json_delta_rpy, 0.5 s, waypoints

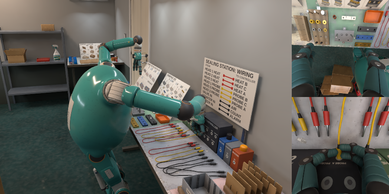R 534 -203 40, 5 0 -100, -5 100 -1, 3, tips 0 -14 130, 12 6 131, -12 7 131. L 300 360 336, 0 0 -100, 0 -100 0, 126, tips 0 75 145, 12 -74 147, -12 -74 147. Base. Camera -164 -1268 733, 29 89 -34, 95 -31 1

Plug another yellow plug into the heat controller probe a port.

{"right": {"position": {"x": -2.0, "y": 0.1, "z": 0.0}, "rotation": {"roll": 0.2, "pitch": -0.6, "yaw": 0.0}, "grip": 0.06, "thumb": {"thumb_x": 0.0, "thumb_y": -3.0, "thumb_z": 0.2}, "index": {"index_x": 0.0, "index_y": 2.6, "index_z": 0.2}, "middle": {"middle_x": 0.0, "middle_y": 2.7, "middle_z": 0.4}}, "left": {"position": {"x": -0.1, "y": -0.1, "z": 0.3}}, "base": {"forward": -0.3, "left": 0.0, "turn_left": 0.0}}
